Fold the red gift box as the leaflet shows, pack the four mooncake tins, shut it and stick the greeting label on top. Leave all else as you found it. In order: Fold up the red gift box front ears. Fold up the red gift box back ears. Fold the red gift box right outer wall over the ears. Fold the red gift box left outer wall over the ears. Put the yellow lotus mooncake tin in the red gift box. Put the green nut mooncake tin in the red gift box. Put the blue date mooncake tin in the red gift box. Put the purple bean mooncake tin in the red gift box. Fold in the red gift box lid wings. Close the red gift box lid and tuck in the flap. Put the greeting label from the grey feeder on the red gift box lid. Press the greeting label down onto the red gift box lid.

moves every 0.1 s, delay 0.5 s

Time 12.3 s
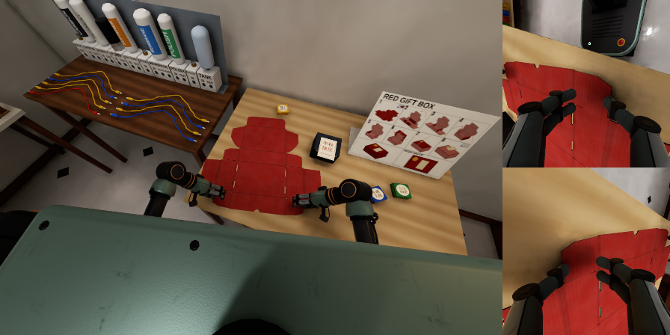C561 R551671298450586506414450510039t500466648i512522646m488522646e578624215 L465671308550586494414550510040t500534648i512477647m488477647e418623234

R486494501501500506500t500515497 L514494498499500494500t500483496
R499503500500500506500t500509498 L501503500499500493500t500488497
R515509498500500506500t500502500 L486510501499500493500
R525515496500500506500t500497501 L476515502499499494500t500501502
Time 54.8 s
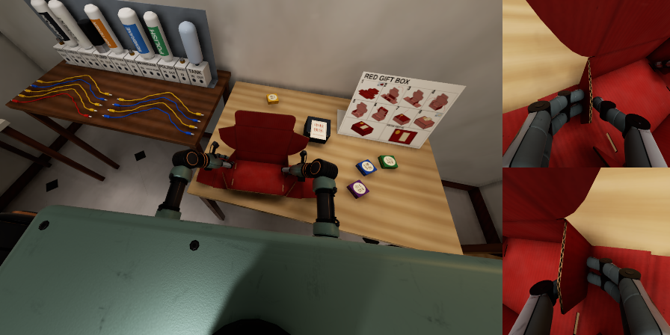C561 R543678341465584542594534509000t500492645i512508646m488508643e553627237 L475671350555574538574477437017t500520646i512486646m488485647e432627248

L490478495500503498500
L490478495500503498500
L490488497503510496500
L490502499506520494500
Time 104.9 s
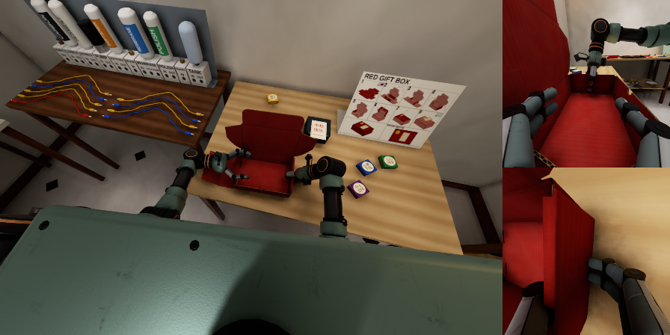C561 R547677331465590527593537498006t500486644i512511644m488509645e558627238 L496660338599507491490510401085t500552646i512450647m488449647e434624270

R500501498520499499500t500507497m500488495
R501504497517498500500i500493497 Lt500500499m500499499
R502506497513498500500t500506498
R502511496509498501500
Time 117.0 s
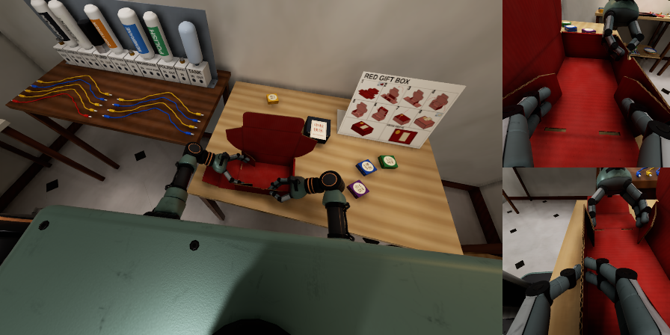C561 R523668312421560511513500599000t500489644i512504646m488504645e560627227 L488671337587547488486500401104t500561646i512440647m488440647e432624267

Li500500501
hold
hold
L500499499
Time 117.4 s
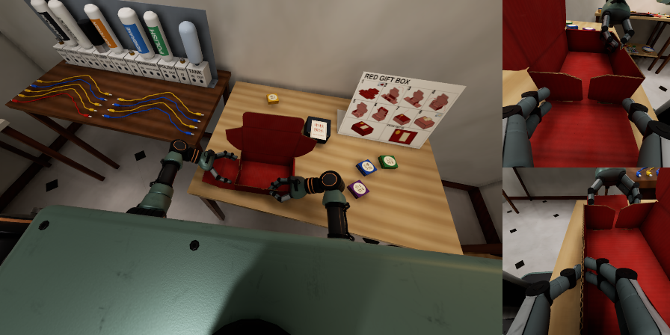C561 R524668312421560511513500599000t500489644i512504646m488504645e561627227 L476670339587547488486500401105t500562645i512439646m488440647e424622270

L497497500498498501500t500498500i500503500m500502500
L482486501486491503500t500493501i500505501m500505501
L465475503473483505500t500498500i500502500m500502500
L457470504467479506500t500492501i500505501m500506501
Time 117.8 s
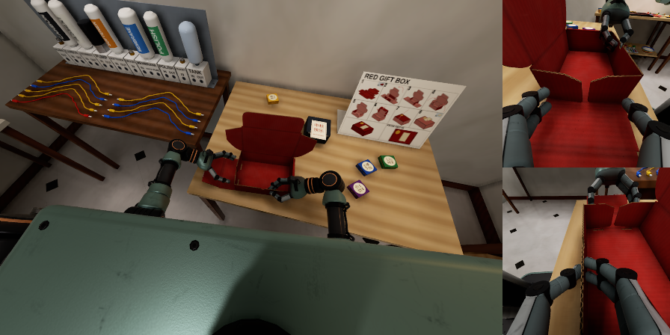C561 R524668312421560511513500599000t500489644i512504646m488504645e560627227 L476670339587547488486500401105t500561645i512439647m488440647e424622270

L457469505465479506500t500503500i500498500m500499500
L457469505465479507500t500494500i500505500m500505500
L458470505465479507500t500504499i500498499m500497499
L466478504465479506500
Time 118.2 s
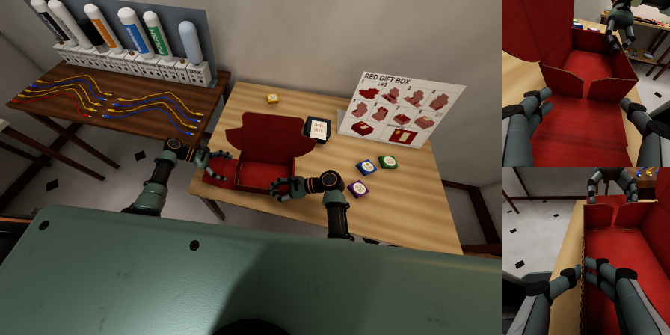C561 R523668312421560511513500599000t500489644i512504646m488504645e560627227 L471666340587548489496485401098t500558646i512442647m488443647e421622269

L475488503464478506500
L494510500466479507500
L509528498469481506500
L513536497479487504500
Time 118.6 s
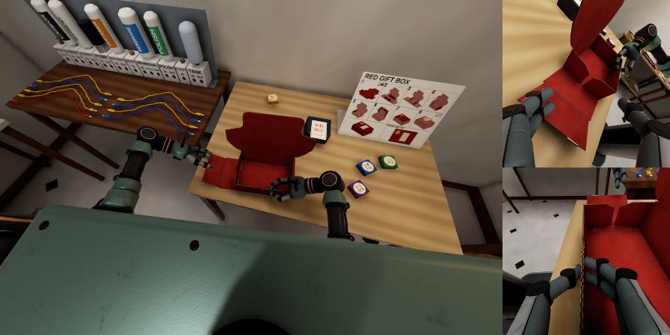C561 R524668312421560511513500599000t500489644i512504646m488504645e561627227 L450652343585552490531437429092t500555646i512445647m488446647e403614269

L509533498489493503500
L504520499496497502500
hold
L500500498500500500500
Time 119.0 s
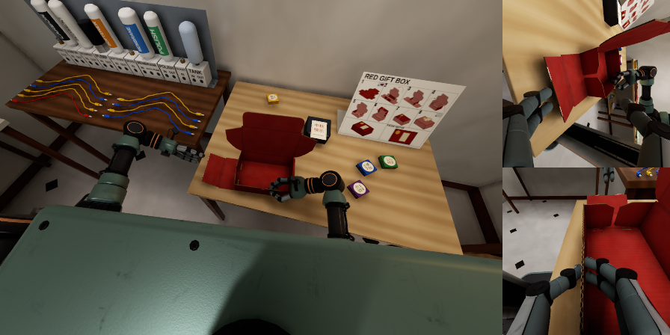C561 R524668312421560511513500599000t500489644i512504646m488504645e561627227 L445655344583555489552417480100t500559645i512442647m488442646e402613271

hold
hold
L512501499500501499500
L522503499500501498500
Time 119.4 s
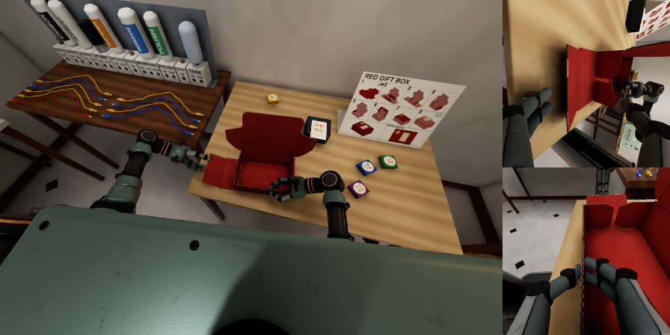C561 R524668312421560511513500599000t500489644i512504646m488504645e561627227 L447665343582556489555417493100t500559645i512442647m488442646e407615272

L525504498500501498500
L523503498500501498500
L521502497500501498500
L517499497500500498500
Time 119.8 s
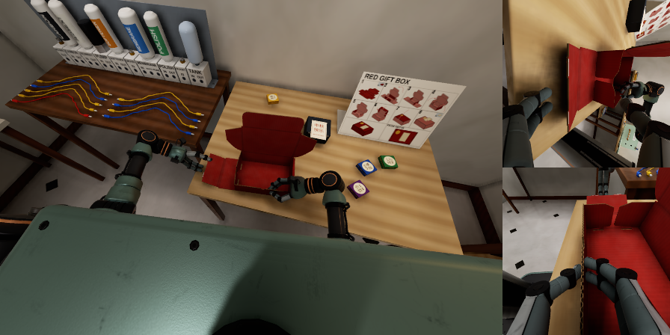C561 R524668312421560511513500599000t500489644i512504646m488504645e561627227 L448665343582556489555417493100t500559645i512442647m488442646e407615272

L513488497500500497500
L512477498500500497500
L511471497500500497500
L512469497499500497500i500501500
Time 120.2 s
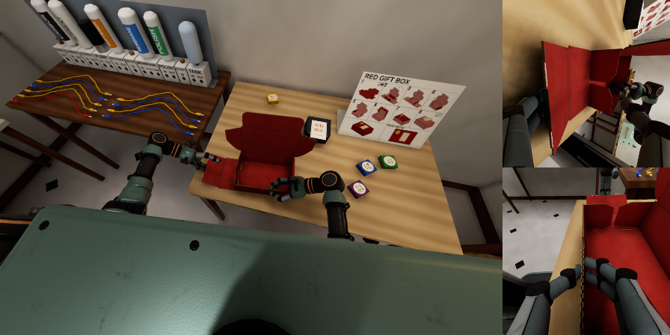C561 R524668312421560511513500599000t500489644i512504646m488504645e560627227 L459667343584552487552415492100t500559645i512442647m488442646e414618273

L514471497499500497500
L517473496499500496500m500502500
L521476496499500495500i500502500
L523478496499500495500i500503500m500503501
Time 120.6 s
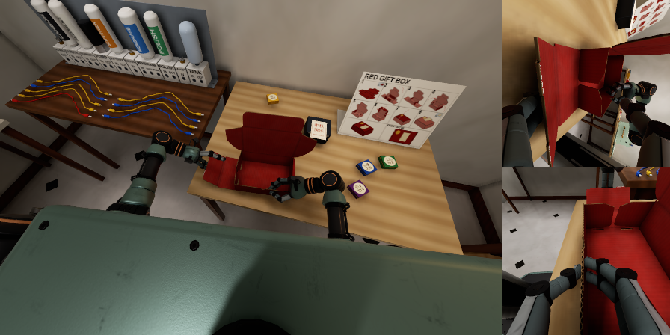C561 R524668312421560511513500599000t500489644i512504646m488504645e561627227 L464659342586549487549413492101t500559645i512441646m488441646e414619271

L519484496500500496500
L511491497500500497500i500502501
L497503500500500499500i500502501
L484514502500500502500
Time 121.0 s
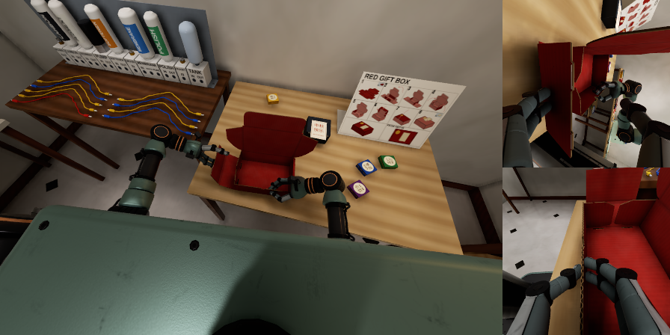C561 R524667312421560511513500599000t500489644i512504646m488504645e561627227 L471648341588545486544411493101t500559645i512441646m488441646e415620269

L473524503501500503500
L467529504501500504500
L465530504
L468528504500500502500i500499500m500499500
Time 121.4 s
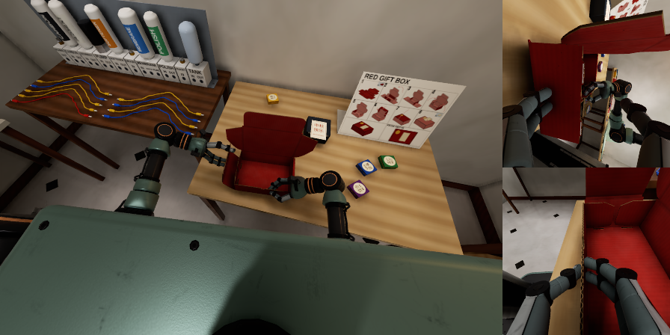C561 R524667312421560511513500599000t500489644i512504646m488504645e560627227 L476644340590541486541409494100t500559645i512442647m488442647e417621269

L481517502500500502500
hold
hold
hold
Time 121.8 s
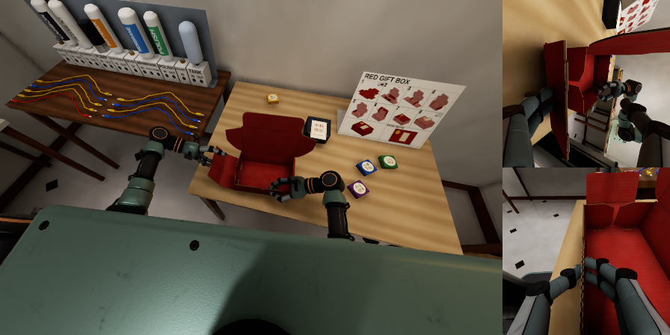C561 R524668312421560511513500599000t500489644i512504646m488504645e561627227 L462657342588546486545411493099t500559645i512443647m488443647e412618271

hold
hold
L512506498
L523513497
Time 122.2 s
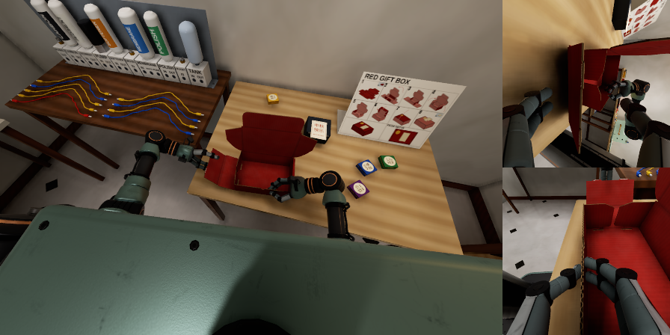C561 R524668312421560511513500599000t500489644i512504646m488504645e561627227 L457661343587547486546412493100t500559645i512443647m488442647e412617273

L527513496
L523508496
L520505496
L516501496501500500500
L511494497502500498500
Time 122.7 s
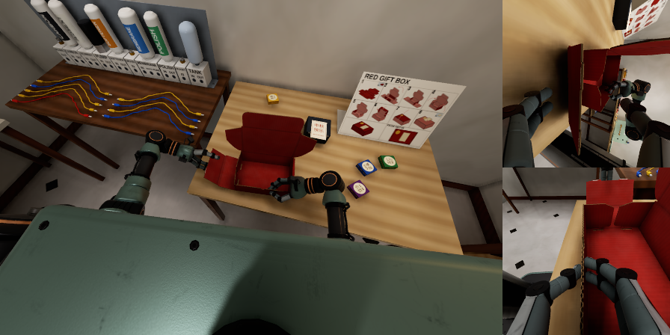C561 R524668312421560511513500599000t500489644i512504646m488504645e561627227 L461663342587547486546412493100t500559645i512443647m488442647e415618273

L507488496502500497500
L507482495504500494500
L509478494506500491500
L512478493507501486500
